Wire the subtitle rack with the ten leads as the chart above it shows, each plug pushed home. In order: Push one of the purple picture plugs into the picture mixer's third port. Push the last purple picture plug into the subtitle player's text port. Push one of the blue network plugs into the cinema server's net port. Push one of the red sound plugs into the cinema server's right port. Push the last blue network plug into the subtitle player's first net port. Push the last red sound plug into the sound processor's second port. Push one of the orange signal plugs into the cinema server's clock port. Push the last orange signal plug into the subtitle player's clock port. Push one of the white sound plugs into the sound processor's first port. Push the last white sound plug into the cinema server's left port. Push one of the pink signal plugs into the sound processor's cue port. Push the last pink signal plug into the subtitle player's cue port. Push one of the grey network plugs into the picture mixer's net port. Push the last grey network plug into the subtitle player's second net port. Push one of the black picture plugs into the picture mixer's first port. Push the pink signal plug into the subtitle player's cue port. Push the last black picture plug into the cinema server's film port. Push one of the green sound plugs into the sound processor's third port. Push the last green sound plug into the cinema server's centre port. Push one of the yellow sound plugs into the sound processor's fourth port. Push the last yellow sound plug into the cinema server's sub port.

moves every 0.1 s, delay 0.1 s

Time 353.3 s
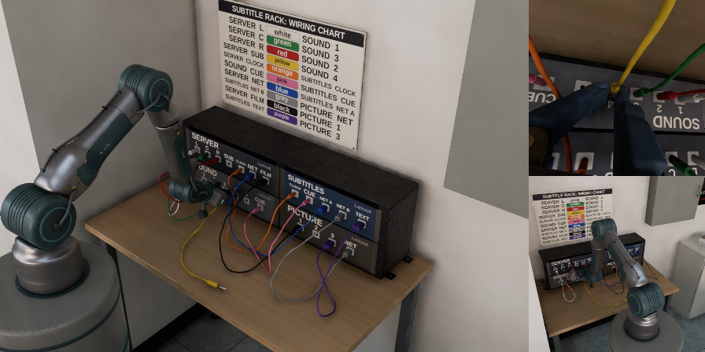C531 R472778676545555570422485561013e425651608

hold
hold
R504496505501500499500
hold
hold
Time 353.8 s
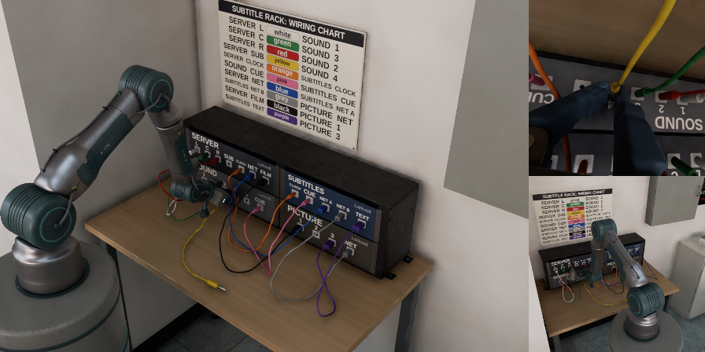C531 R472778677545556570422485561013e426651608

hold
R501497503501500499510
R499498500
R498498500
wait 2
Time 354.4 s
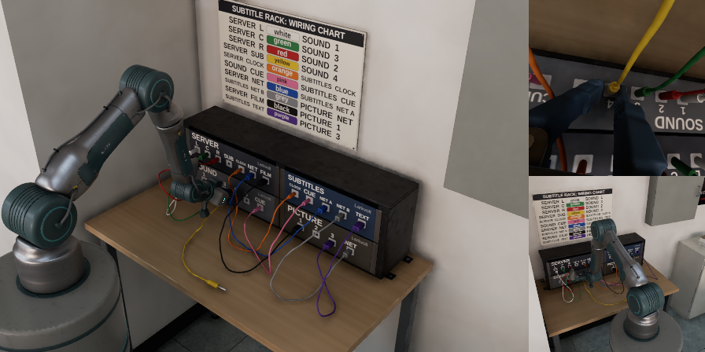C531 R472778677545555570422486561023e425651608

R498497497
R490494490
R481490481
R471487469500500501500
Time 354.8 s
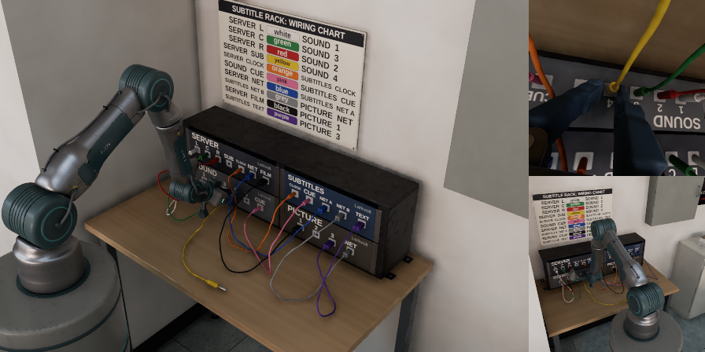C531 R470777675545555570422485561023e424648607

R466485461498500502500
R462484456493499505500
R461484455488497509500
R461483455485497512500
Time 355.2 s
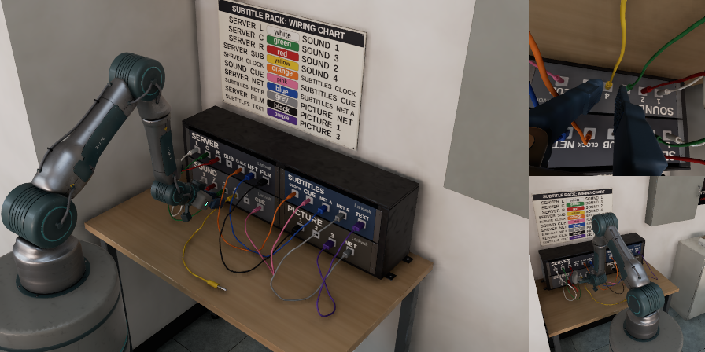C531 R456771659542561567423485562023e418635601

R464482457485498512500
R474483464490504508500
R486485470496512504500
R496490472499517501500
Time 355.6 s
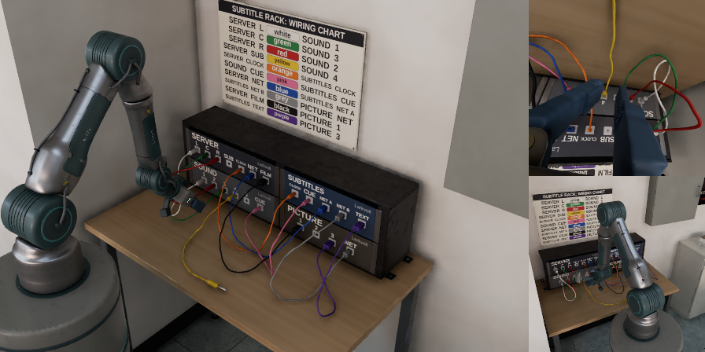C531 R444764643534575556426485565023e410621591

R502493471500519500500
R506496470500520500500
R508498470500520500500
R510500470500520499500
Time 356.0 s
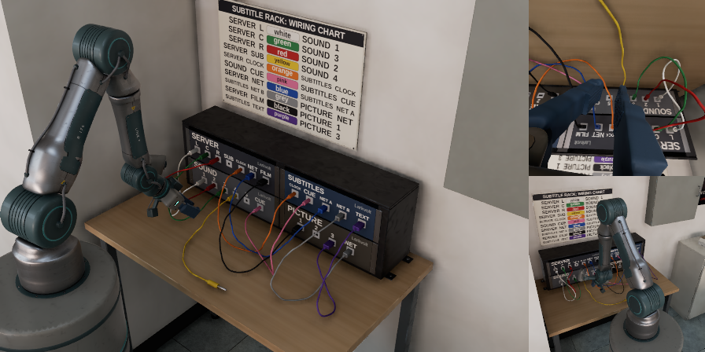C531 R445762632547576545446485583023e406619590

R511501470500521499500
R510501470500521499500
R510501470500520499500
R510502470500520499500
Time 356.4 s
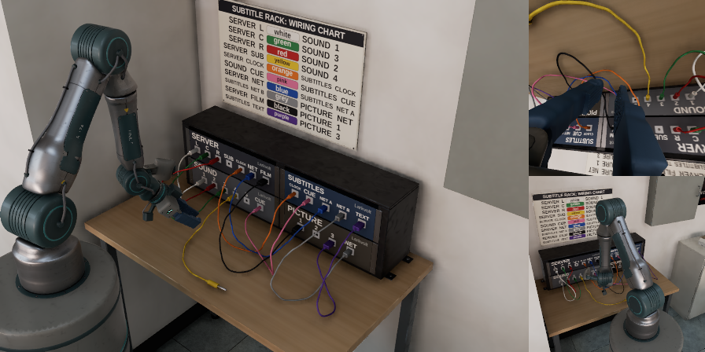C531 R450762620559575530471485594023e406619591

R511503470500520499500
R511503470500521499500
R511503470499521499500
R511504471499520499500
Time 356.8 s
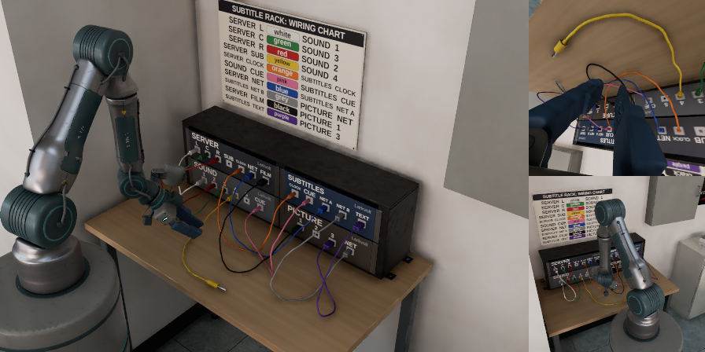C531 R454764608565575513498485599023e407621592

R510504471500520499500
R510505471500520499500
R510506471500520499500
R510507471499520500500
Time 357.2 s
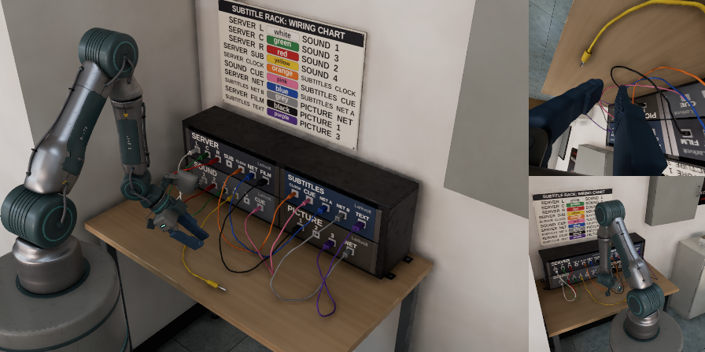C531 R458765598567574497522485596023e409623593

R509508472499520500500
R508512474499520499500
R507515477500520499500
R504515484500517499500
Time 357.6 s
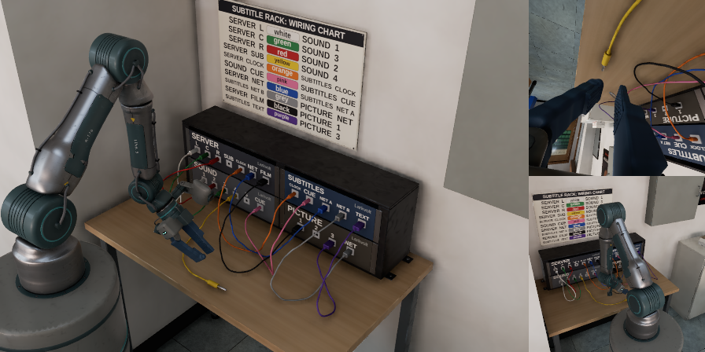C531 R462770585563574475551485585023e417629595

R501512491500513499500
R499507496499507499500
R499502498499503500500
hold
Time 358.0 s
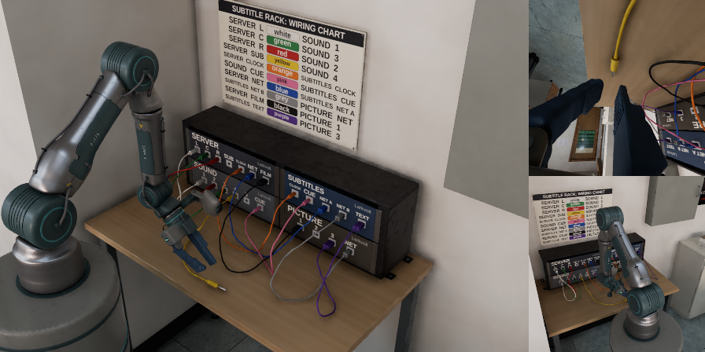C531 R463775582559573465563485576023e419633598

hold
hold
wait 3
R503510499496499494500
R506521499491497488500
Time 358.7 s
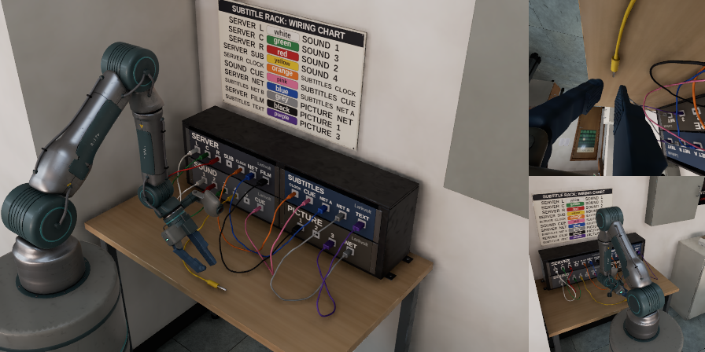C531 R463775582559573465563485576023e420635600

R505527499488497485500
R502522499490497486500
R500519498494498491500
R500517499
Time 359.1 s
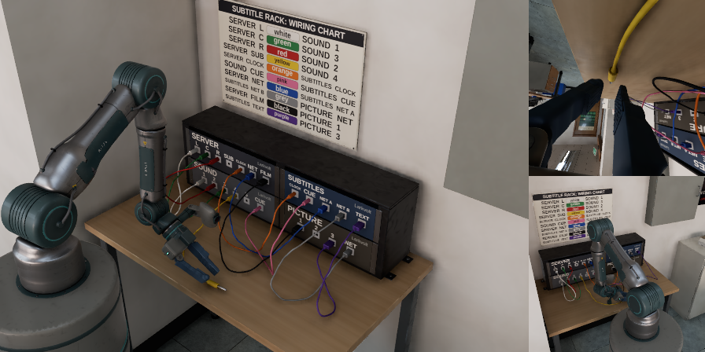C531 R465785582572555458558485580023e421656614

R500512499
R499506500
R499503500501500501486
hold
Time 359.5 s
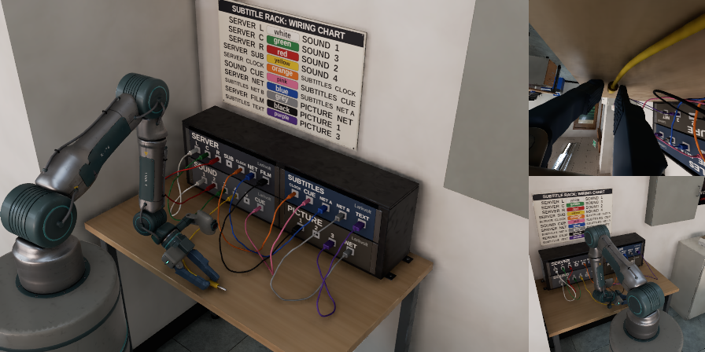C531 R465789581573553458557486581022e421659615

R500502500501500500500
hold
hold
hold
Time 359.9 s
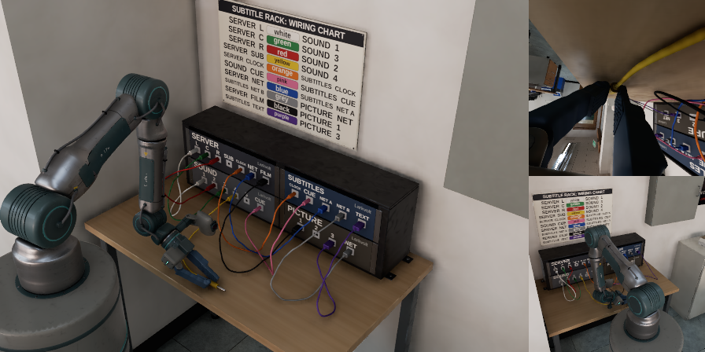C531 R465789581573553457557486581013e421660616

hold
hold
R505491509501493501500
R509479517501486501500
R509463521500481500500
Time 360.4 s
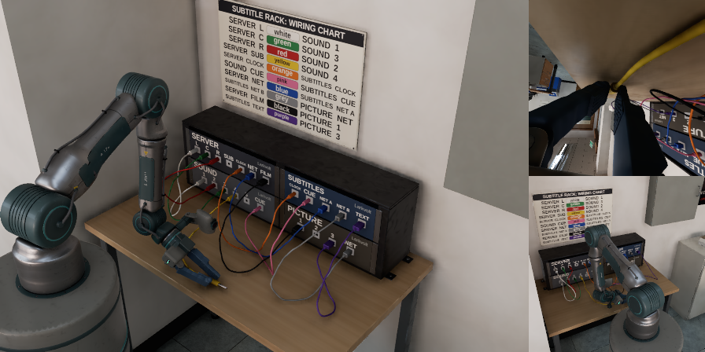C531 R467786585576554465550486586013e421656614

R506453524501480499500
R502447527501479499500
R498447528500479500500
R494449530500479500500
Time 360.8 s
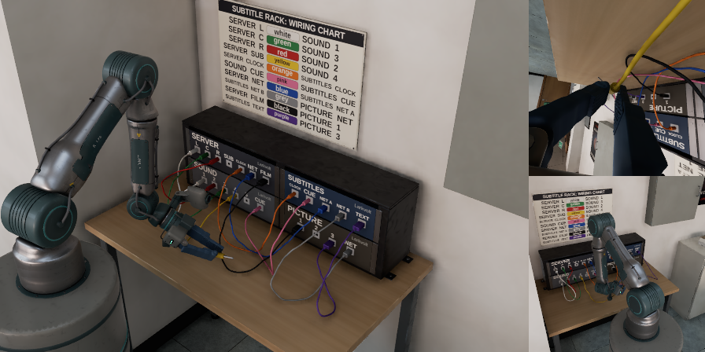C531 R469766595583554488523485596013e415636604

R491451532500480500500
R489454536500480500500
R487457539500479500500
R485462544501479500500
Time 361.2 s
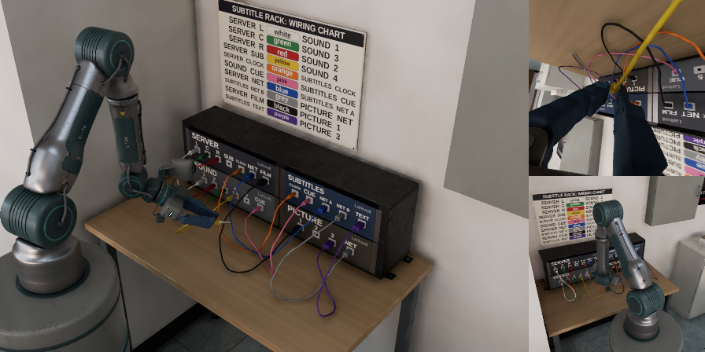C531 R465748610583554512495486599013e404618591

R484468548501479500500
R485477553501479500500
R486485556500479500500
R488495558500479500500
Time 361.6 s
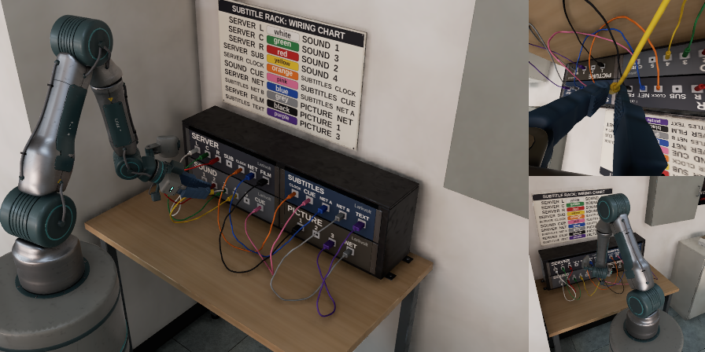C531 R459738631576554535467486593013e397611584

R490503559501479500500
R494512558501479501500
R498517557501478501500
R504521554500478501500
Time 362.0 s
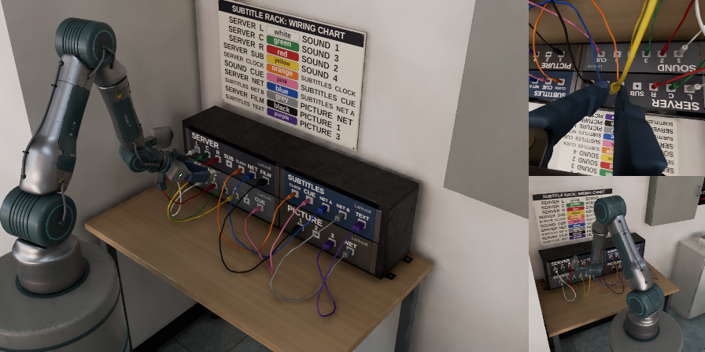C531 R456742655563554555442485580013e400617590

R509522550500479501500
R513518541501482501500
R513512528501486501500
R508505514501492500500
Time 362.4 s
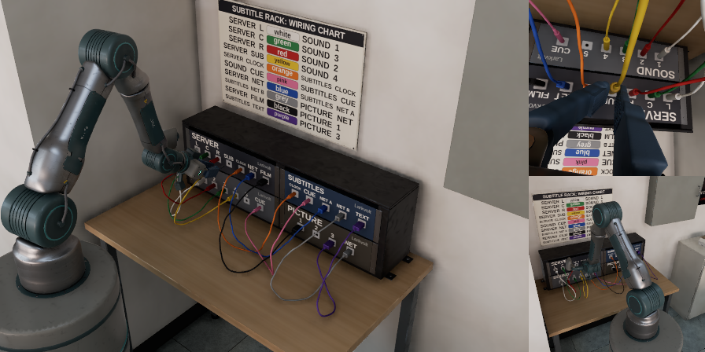C531 R460749672547555569424485563013e410625596

R503501504500497500500
hold
hold
hold
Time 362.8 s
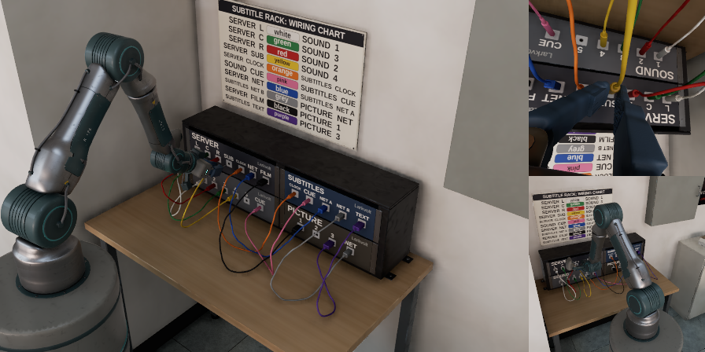C531 R461749673545555571422485561013e411626596

hold
hold
hold
R499499498
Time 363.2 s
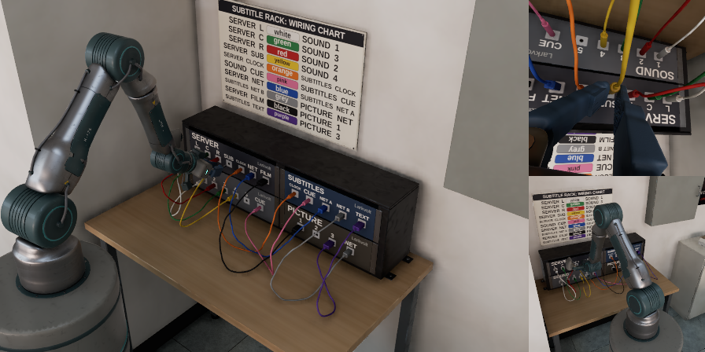C531 R461750673545555571422485561013e411626596

hold
R500499499
hold
hold
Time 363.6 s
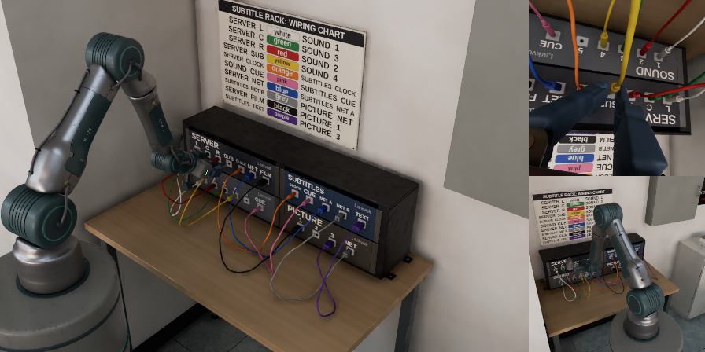C531 R461750673545555571422485561013e411626596

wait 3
R500498501
R502498502
R503499503
R504499504
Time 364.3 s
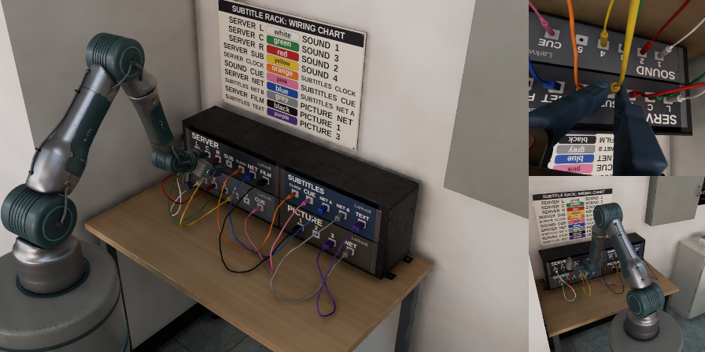C531 R462750674545555571422485561013e412626596

R503498504
R503498504
R503498504
R504498504
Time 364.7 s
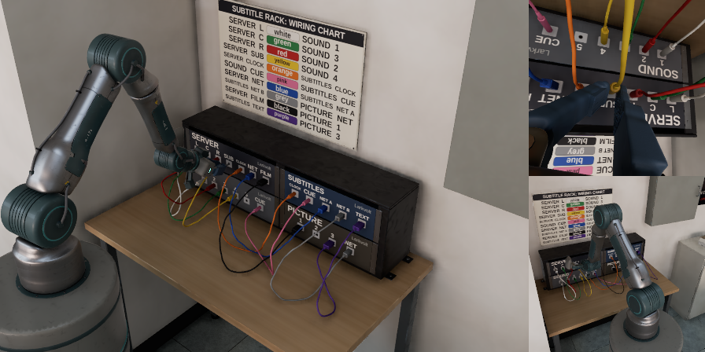C531 R464750676545555571422485561013e412627597

R504498504
hold
hold
hold
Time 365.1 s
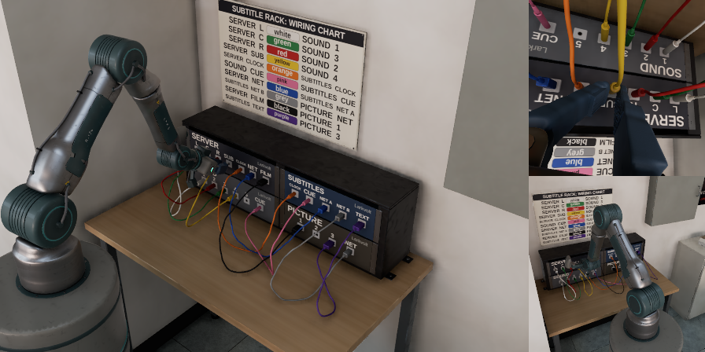C531 R465750677545555571422485561013e413628597

hold
R501498502
R502498503
R504498505
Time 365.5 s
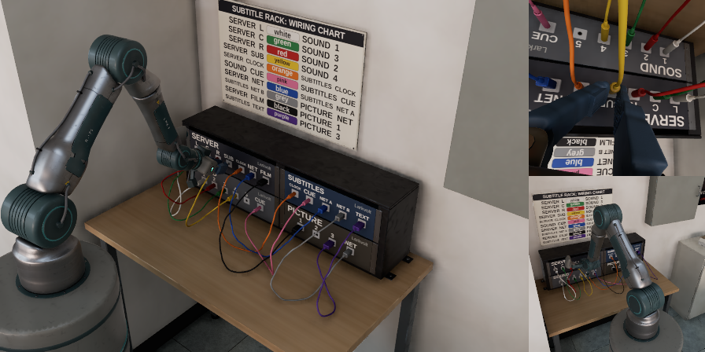C531 R465750677545555570422485561013e413628597

R505498506
R505498507
R504498505
R505498506
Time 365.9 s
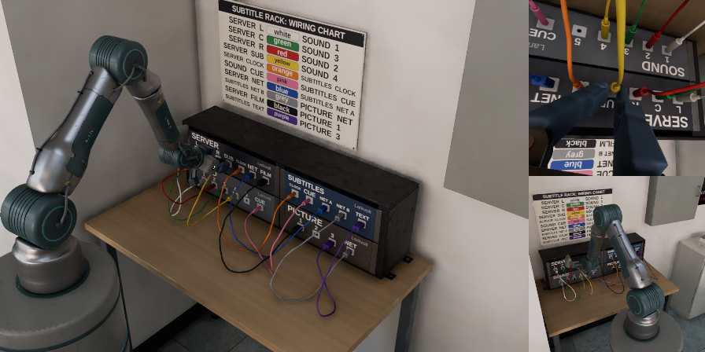C531 R466750679545556570423485562013e413628598

R506498508
R507498509
R508497509
R506497508
